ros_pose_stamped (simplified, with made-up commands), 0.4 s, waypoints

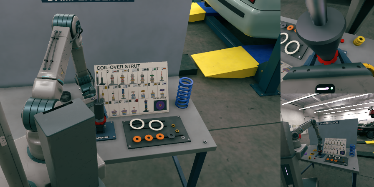R 231 -310 97, -70 2 -71, 2 100 1, 69. Base. Camera -647 177 1053, 60 -51 -62, -61 -79 6
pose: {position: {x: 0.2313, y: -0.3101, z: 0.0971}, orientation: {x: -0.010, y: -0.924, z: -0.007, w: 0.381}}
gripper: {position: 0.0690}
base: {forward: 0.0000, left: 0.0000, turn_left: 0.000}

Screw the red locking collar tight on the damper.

pose: {position: {x: 0.2318, y: -0.3116, z: 0.0969}, orientation: {x: -0.279, y: -0.880, z: -0.115, w: 0.367}}
gripper: {position: 0.0593}
base: {forward: 0.0001, left: 0.0000, turn_left: 0.000}
